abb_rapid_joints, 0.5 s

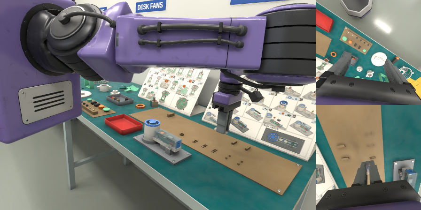R joints 143 85 29 107 61 97 100, 437 -455 83, 1 -1 -100, -94 35 -1, 13. L joints 151 40 39 89 -13 -109 63, 510 280 329, 0 0 -100, 0 100 0, 94. Torso joints 697. Base. Camera -196 -498 342, 87 38 -31, 42 -90 6
T_ROB_R: MoveAbsJ [143.0,85.3,28.8,106.6,61.3,96.9,100.5], vmax, fine, tool0;
T_ROB_R: g_MoveTo 12.8;
T_ROB_L: MoveAbsJ [150.7,40.0,39.2,88.8,-13.1,-108.7,63.0], vmax, fine, tool0;
T_ROB_L: g_MoveTo 94.0;
Set_torso [697.3];
Set_base [0.0,0.0,0.0];

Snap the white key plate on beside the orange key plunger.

T_ROB_R: MoveAbsJ [143.8,85.0,30.0,130.4,58.4,99.5,124.4], vmax, fine, tool0;
T_ROB_R: g_MoveTo 6.3;
T_ROB_L: MoveAbsJ [150.8,40.1,39.2,88.9,-13.2,-108.7,63.0], vmax, fine, tool0;
Set_base [0.2,0.1,0.0];
